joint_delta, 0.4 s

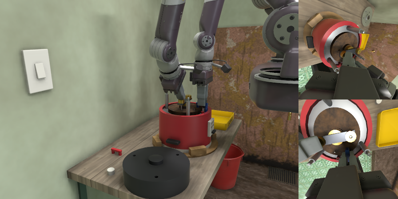R joints -34 35 4 128 -1 14 34, 320 -13 169, 0 0 -100, 1 -100 0, 12. L joints 0 26 28 112 74 42 -68, 383 45 200, 1 -64 -77, 0 -77 64, 0. Torso joints 812. Base. Camera 59 804 402, 50 -83 -25, -86 -51 -3

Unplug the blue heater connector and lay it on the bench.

R501489494502502516498488 L496504505498507491495500 B500500500
